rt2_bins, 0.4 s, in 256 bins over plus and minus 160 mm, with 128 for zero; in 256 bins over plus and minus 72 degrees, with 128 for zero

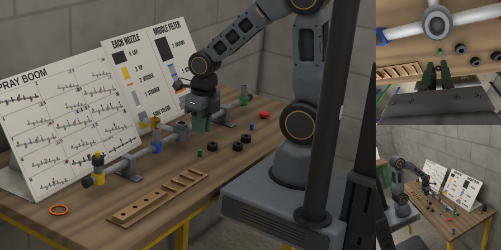R 346 45 91, -1 1 -100, 0 -100 -1, 14. Base. Camera -519 1366 798, 52 -75 -41, -81 -59 5

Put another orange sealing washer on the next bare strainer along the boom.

0 165 64 151 128 128 128 229 128 128 128
